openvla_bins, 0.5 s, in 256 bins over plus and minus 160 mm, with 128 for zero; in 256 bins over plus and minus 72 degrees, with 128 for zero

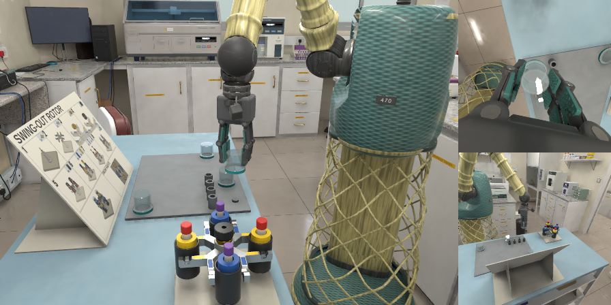R 16 4 835, -1 93 36, -95 -13 29, 42. Camera 475, 1 -93 -37

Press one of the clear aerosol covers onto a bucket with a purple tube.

114 128 38 128 128 128 73
